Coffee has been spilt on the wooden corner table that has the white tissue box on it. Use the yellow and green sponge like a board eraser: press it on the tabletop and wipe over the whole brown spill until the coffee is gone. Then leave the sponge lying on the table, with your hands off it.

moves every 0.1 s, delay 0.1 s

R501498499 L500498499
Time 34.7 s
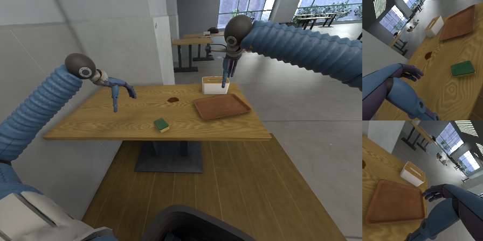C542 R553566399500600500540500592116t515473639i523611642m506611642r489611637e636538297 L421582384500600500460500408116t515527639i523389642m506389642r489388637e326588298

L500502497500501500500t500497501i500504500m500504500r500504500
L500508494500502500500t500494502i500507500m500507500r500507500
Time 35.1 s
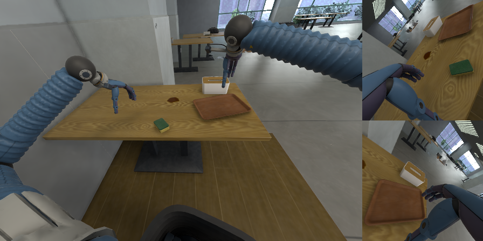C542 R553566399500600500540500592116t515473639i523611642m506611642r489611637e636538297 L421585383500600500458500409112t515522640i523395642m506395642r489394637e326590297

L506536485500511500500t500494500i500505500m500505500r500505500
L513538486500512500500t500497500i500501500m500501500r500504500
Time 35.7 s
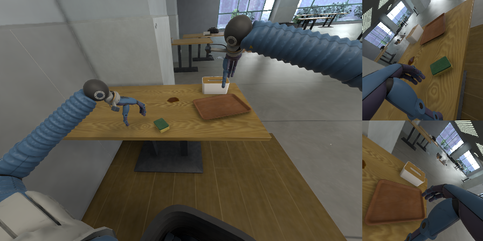C542 R553566399500600500540500592116t515473639i523611642m506611642r489611637e637538297 L432606378500600500436500423092t515511641i523404642m506403642r490403637e329603291

L542503510500511499500
L533500509500508499500e500457530
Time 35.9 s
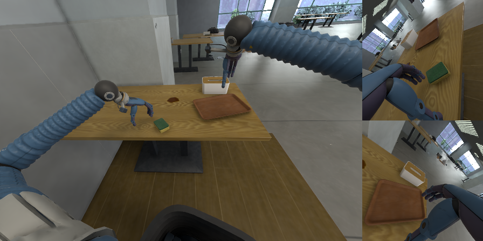C542 R553566399500600500540500592116t515473639i523611642m506611642r489611637e636538297 L441608380499600500429500429093t515512642i523405642m506404642r490403637e328596297

L525500507500506499500e500461523
L520500506500505499500e506487519
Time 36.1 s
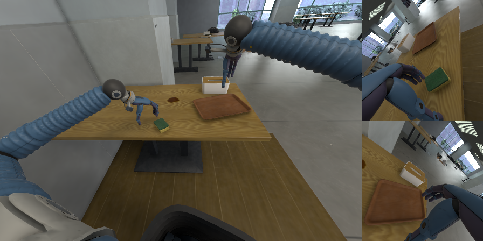C542 R553566399500600500540500592116t515473639i523611642m506611642r489611637e636538297 L447608382499600500426499433093t515513642i523405642m506404642r490403637e328586304

L520499507501505499500e516521519
L523504507501506499500e525543521
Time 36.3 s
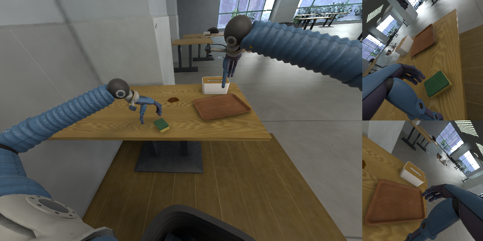C542 R553566399500600500540500592116t515473639i523611642m506611642r489611637e636538297 L451609383500600500423500436093t515513642i523405642m506404642r490403637e329581308

L527510508500508499500
L524514507500507500500
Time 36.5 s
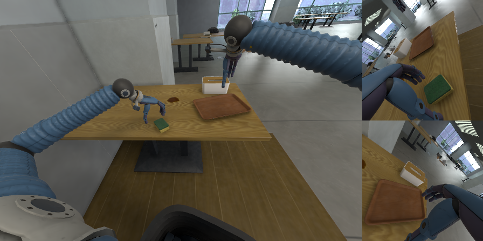C542 R553566399500600500540500592116t515473639i523611642m506611642r489611637e636538297 L455610384500600500421500439093t515513642i523405642m506404642r490403637e333589313

L515514503500504500500
R500497498 L506510500
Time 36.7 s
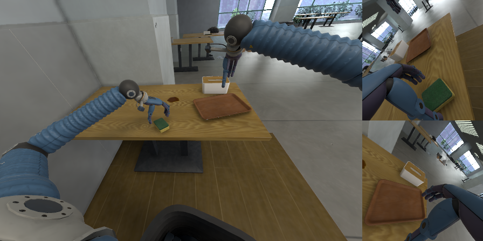C542 R553566399500600500540500592116t515473639i523611642m506611642r489611637e636538297 L461614386500600500417500444093t515513642i523405642m506404642r490403637e339596316

L502504499
L501500499
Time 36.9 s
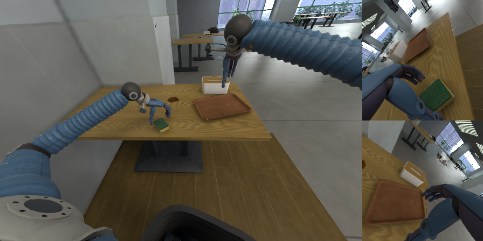C542 R553565399500600500540500592116t515473639i523611642m506611642r489611637e636538297 L462616386500600500417500444093t515513642i523405642m506404642r490403637e340598317

hold
R501499499
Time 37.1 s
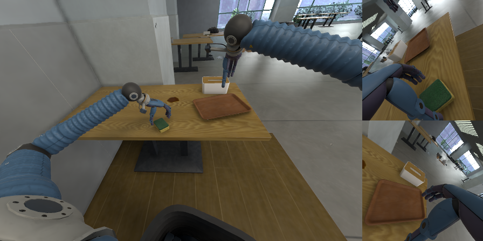C542 R553565399500600500540500592116t515473639i523611642m506611642r489611637e636538297 L462616386500600500417500444093t515513642i523405642m506404642r490403637e340599317

hold
hold
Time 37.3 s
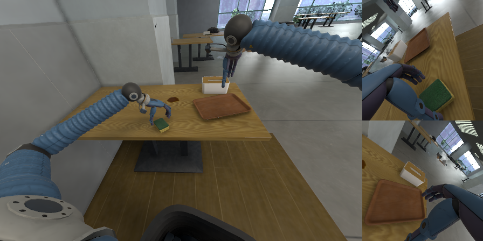C542 R553566399500600500540500592116t515473639i523611642m506611642r489611637e636538297 L462616386500600500417500444093t515513642i523405642m506404642r490403637e340599317

L500497498
L500496498
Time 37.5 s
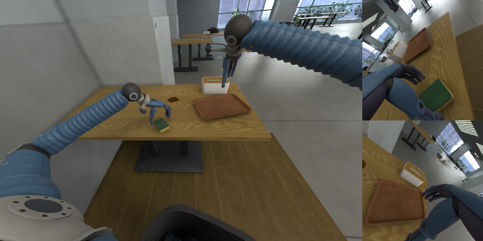C542 R553566399500600500540500592116t515473639i523611642m506611642r489611637e636538297 L462616386500600500417500444093t515513642i523405642m506404642r490403637e340598317

hold
hold
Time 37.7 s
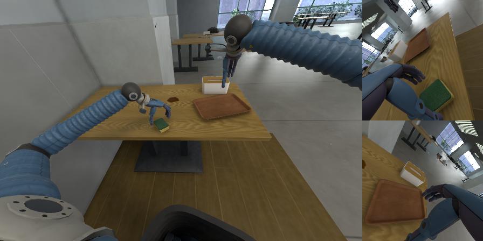C542 R553566399500600500540500592116t515473639i523611642m506611642r489611637e636538297 L462616386500600500417500444093t515513642i523405642m506404642r490403637e340598317

hold
L501503499i500502500m500502500r500502500
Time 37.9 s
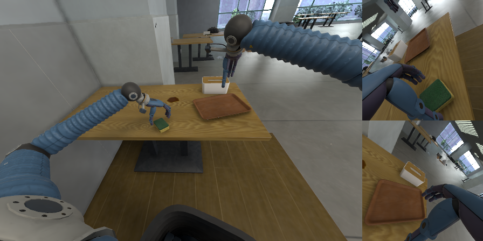C542 R553566399500600500540500592116t515473639i523611642m506611642r489611637e636538297 L462616386500600500417500444093t515513642i523405642m506404642r490403637e340598317

L501508499t500499502i500505500m500506500r500505500
L500513499t500493500i500505500m500505500r500505500
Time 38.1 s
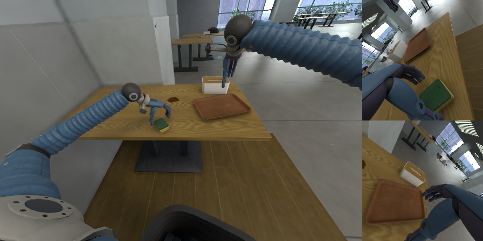C542 R553566399500600500540500592116t515473639i523611642m506611642r489611637e636538297 L462617386500600500417500444092t515513642i523406642m506405642r490405637e340598317

R500498498 L500514499t500494499i500505500m500505500r500505500
L500514499i500505500m500505500r500505500
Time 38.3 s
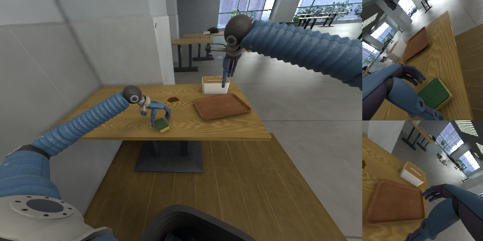C542 R553566399500600500540500592116t515473639i523611642m506611642r489611637e636538297 L462620386500600500417500444083t515508643i523410642m506409642r490408637e339599316

L500511499r500504500
L500505498
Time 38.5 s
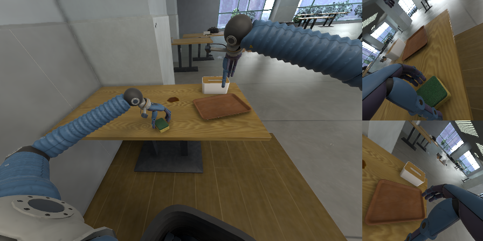C542 R553566399500600500540500592116t515473639i523611642m506611642r489611637e636538297 L462623386500600500417500444082t515510644i523413642m506413642r490412637e339600315

Lt500496499r500501500
L501498499t500496501
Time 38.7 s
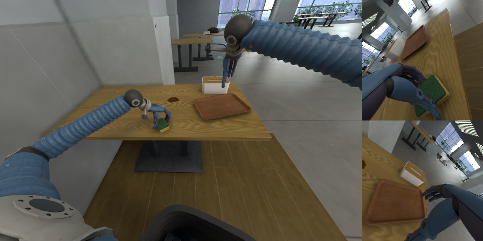C542 R553566399500600500540500592116t515473639i523611642m506611642r489611637e636538297 L462625386500600500417500444079t515507641i523414642m506414642r490413637e339600314

Li500503500m500502500r500503500
Lt500492502i500506499m500504499r500507500
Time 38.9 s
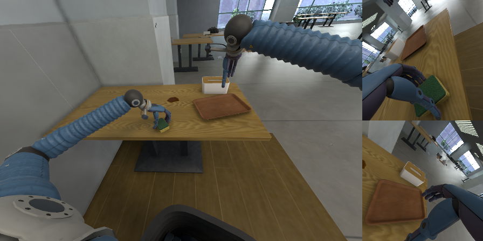C542 R553566399500600500540500592116t515473639i523611642m506611642r489611637e636538297 L462625386500600500417500444076t515505642i523414642m506414642r490413637e339600314

Lt500499500i500502500m500503500r500502500
Lt500497500i500503500m500505500r500503500
